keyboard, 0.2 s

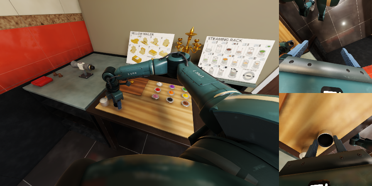R -139 438 383, 0 100 0, 63 0 -78, 51. L -320 66 2, 0 100 0, -87 0 -50, 110. Base. Head -30 42. Camera 485, 0 67 74, 100 0 0

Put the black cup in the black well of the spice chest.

R> r12 x10
